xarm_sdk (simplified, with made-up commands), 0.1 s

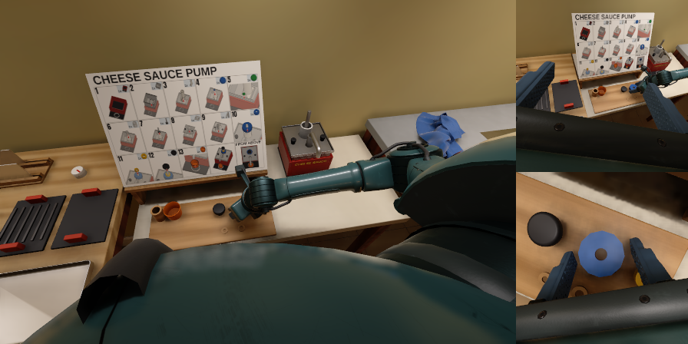R 427 -132 28, 42 13 -90, 31 -95 0, 67. L 291 295 532, 72 -56 -40, -63 -78 -6, 110. Base. Head -25 52. Camera 97 -32 644, 56 -26 -79, -42 -91 0
right.set_servo_cartesian([427.0, -131.9, 27.5, 179.7, -25.9, 18.0])
right.set_gripper_position(515)
left.set_servo_cartesian([291.4, 295.1, 532.1, -172.0, -65.9, -46.4])
left.set_gripper_position(850)
base.move(0.0, 0.0, 0.0)
head.move(-25.1, 52.0)

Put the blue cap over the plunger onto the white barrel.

right.set_servo_cartesian([427.0, -131.8, 27.5, 179.7, -25.9, 18.0])
right.set_gripper_position(345)
